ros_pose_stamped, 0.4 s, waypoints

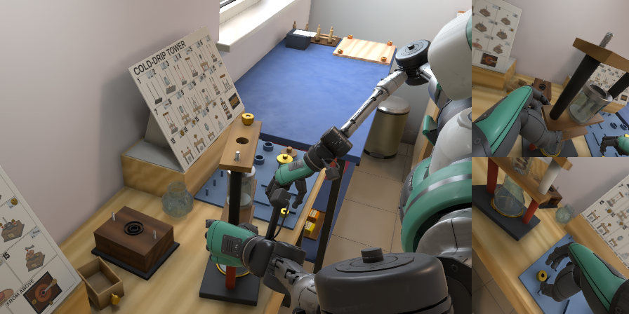R 386 -176 833, 0 0 -100, 94 35 0, 35, tips 15 22 124, 24 71 125, 6 72 125, -10 40 66, -22 39 59. L 419 117 984, 21 -82 -53, -97 -25 0, 35, tips 14 -11 124, 14 -77 125, 6 -45 62, -10 -43 56, -22 -42 51. Base. Camera 186 704 1565, 31 -78 -55, -92 -40 4
right_pose: {position: {x: 0.3858, y: -0.1764, z: 0.8334}, orientation: {x: 0.571, y: 0.821, z: 0.000, w: 0.003}}
right_gripper: {position: 0.0348}
right_thumb: {thumb_x: 0.0149, thumb_y: 0.0217, thumb_z: 0.1242}
right_index: {index_x: 0.0235, index_y: 0.0715, index_z: 0.1252}
right_middle: {middle_x: 0.0060, middle_y: 0.0715, middle_z: 0.1253}
right_ring: {ring_x: -0.0101, ring_y: 0.0402, ring_z: 0.0663}
right_little: {little_x: -0.0217, little_y: 0.0388, little_z: 0.0594}
left_pose: {position: {x: 0.4194, y: 0.1169, z: 0.9837}, orientation: {x: 0.691, y: -0.537, z: 0.383, w: 0.296}}
left_gripper: {position: 0.0348}
left_thumb: {thumb_x: 0.0144, thumb_y: -0.0112, thumb_z: 0.1243}
left_index: {index_x: 0.0135, index_y: -0.0772, index_z: 0.1251}
left_middle: {middle_x: 0.0063, middle_y: -0.0449, middle_z: 0.0624}
left_ring: {ring_x: -0.0100, ring_y: -0.0432, ring_z: 0.0555}
left_little: {little_x: -0.0220, little_y: -0.0420, little_z: 0.0511}
base: {forward: 0.0000, left: 0.0000, turn_left: 0.000}

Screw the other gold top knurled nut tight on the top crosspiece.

right_pose: {position: {x: 0.3857, y: -0.1766, z: 0.8307}, orientation: {x: 0.571, y: 0.821, z: -0.001, w: 0.002}}
right_gripper: {position: 0.0346}
right_thumb: {thumb_x: 0.0150, thumb_y: 0.0221, thumb_z: 0.1242}
right_index: {index_x: 0.0236, index_y: 0.0722, index_z: 0.1252}
right_middle: {middle_x: 0.0060, middle_y: 0.0714, middle_z: 0.1253}
right_little: {little_x: -0.0215, little_y: 0.0387, little_z: 0.0594}
left_pose: {position: {x: 0.4194, y: 0.1167, z: 0.9830}, orientation: {x: 0.691, y: -0.537, z: 0.383, w: 0.297}}
left_gripper: {position: 0.0194}
left_thumb: {thumb_x: 0.0144, thumb_y: -0.0442, thumb_z: 0.1173}
left_index: {index_x: 0.0187, index_y: -0.0447, index_z: 0.1154}
left_middle: {middle_x: 0.0063, middle_y: -0.0449, middle_z: 0.0623}
left_ring: {ring_x: -0.0103, ring_y: -0.0427, ring_z: 0.0556}
left_little: {little_x: -0.0216, little_y: -0.0420, little_z: 0.0512}
